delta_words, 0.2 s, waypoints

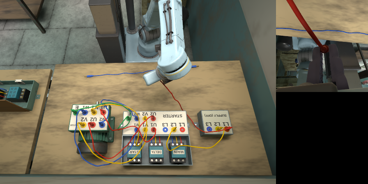R 62 611 336, -16 94 30, -89 -1 -46, 10. Base. Camera 779, -4 92 40, 100 4 0

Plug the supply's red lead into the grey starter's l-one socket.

R right 14 up 62 near 71 tipnear 14 cw 8 tipright 6 close 10 B500500500
